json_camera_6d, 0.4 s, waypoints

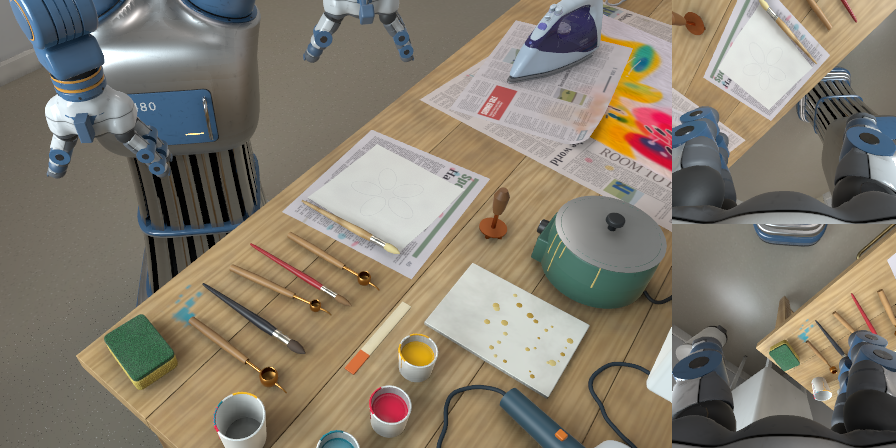R -312 -86 804, 0 69 72, 99 -9 8, 115, tips 0 -72 116, 15 70 117, -15 70 117. L 36 -269 890, 0 69 72, -99 8 -8, 115, tips 0 72 116, 15 -71 117, -15 -71 117. Camera 747, 0 -70 -72
{"right": {"position": [-0.312, -0.086, 0.804], "rotation": [-0.119, -0.714, 0.690, 0.993, -0.085, 0.083], "gripper": 0.115, "thumb": [0.000, -0.072, 0.116], "index": [0.015, 0.070, 0.117], "middle": [-0.015, 0.070, 0.117]}, "left": {"position": [0.036, -0.269, 0.890], "rotation": [0.119, 0.714, -0.690, -0.993, 0.085, -0.083], "gripper": 0.115, "thumb": [0.000, 0.072, 0.116], "index": [0.015, -0.071, 0.117], "middle": [-0.015, -0.071, 0.117]}}

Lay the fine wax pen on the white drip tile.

{"right": {"position": [-0.312, -0.087, 0.804], "rotation": [-0.119, -0.714, 0.690, 0.993, -0.085, 0.083], "gripper": 0.115, "thumb": [0.000, -0.072, 0.116], "index": [0.015, 0.070, 0.117], "middle": [-0.015, 0.070, 0.117]}, "left": {"position": [0.036, -0.204, 0.958], "rotation": [0.119, 0.714, -0.690, -0.993, 0.085, -0.083], "gripper": 0.115, "thumb": [0.000, 0.072, 0.116], "index": [0.015, -0.071, 0.117], "middle": [-0.015, -0.071, 0.117]}}
